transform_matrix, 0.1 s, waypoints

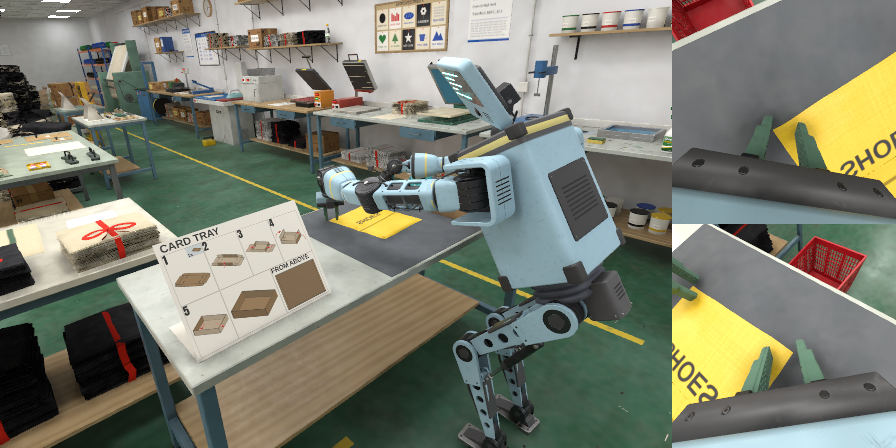R 752 -2 818, 39 52 -76, 78 -63 -3, 34. L 734 225 817, 19 -19 -96, -63 -78 3, 33. Base. Camera -515 1234 1474, 71 -58 -40, -65 -76 -5
right matrix: 0.496 0.777 0.388 0.752 0.580 -0.629 0.517 -0.002 0.646 -0.032 -0.763 0.818; gripper: 0.034
left matrix: 0.758 -0.626 0.186 0.734 -0.598 -0.780 -0.186 0.225 0.261 0.029 -0.965 0.817; gripper: 0.033
base: 0.000 0.000 0.000

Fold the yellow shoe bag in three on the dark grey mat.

right matrix: 0.500 0.779 0.377 0.746 0.581 -0.625 0.521 0.004 0.642 -0.041 -0.766 0.814; gripper: 0.026
left matrix: 0.759 -0.624 0.186 0.730 -0.599 -0.781 -0.178 0.221 0.256 0.024 -0.966 0.812; gripper: 0.025
